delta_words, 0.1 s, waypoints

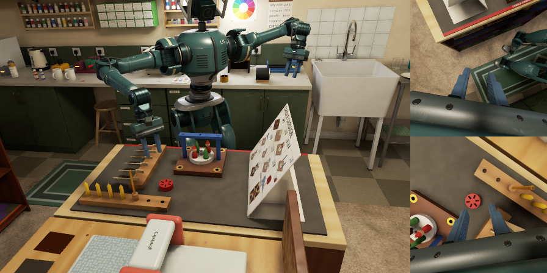R -219 544 929, 14 97 -19, -82 1 -58, 38. L 396 404 1374, -23 95 -22, -70 0 71, 32. Base. Camera 734, -2 47 88, 100 5 0

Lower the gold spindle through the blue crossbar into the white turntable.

R left 48 near 52 tipnear 1 cw 11 open 1 L right 0 B500500500
